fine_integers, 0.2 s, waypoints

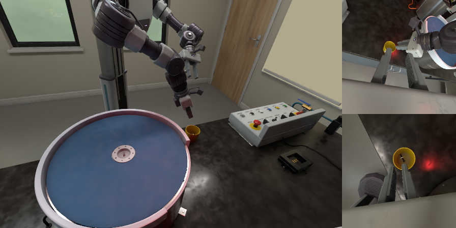R 551 -265 136, 37 19 -91, 54 -84 5, 15. L 507 -152 289, 44 -68 -59, -67 -68 28, 34. Camera 661 -908 610, -25 77 -59, 92 37 9
55101,-26526,13628,-28709,-8618,-6423,1545,50667,-15189,28863,22668,-7463,9445,3375

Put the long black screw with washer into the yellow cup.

54256,-26161,15746,-28353,-7350,-8296,1545,50762,-15177,28862,22659,-7404,9394,3375
